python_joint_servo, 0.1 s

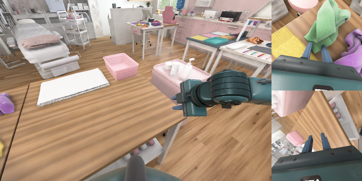R joints 94 61 -91 139 62 -73 -10, 411 -159 968, 55 20 -81, -83 0 -56, 28. L joints 82 79 -120 44 87 -27 -134, 387 842 820, 32 59 -74, 89 -45 3, 32. Torso joints 346. Base. Head 0 40. Camera 114 -1 1283, 77 0 -64, 0 -100 0
right.servo_j([1.648, 1.061, -1.583, 2.435, 1.083, -1.268, -0.176])
right.gripper.move(0.028)
left.servo_j([1.426, 1.372, -2.091, 0.770, 1.515, -0.466, -2.334])
left.gripper.move(0.032)
torso.move(0.346)
base.move(0.000, 0.000, 0.000)
head.move(0.002, 0.700)

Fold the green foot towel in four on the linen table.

right.servo_j([1.648, 1.061, -1.583, 2.434, 1.084, -1.269, -0.176])
left.servo_j([1.437, 1.378, -2.087, 0.778, 1.504, -0.483, -2.337])
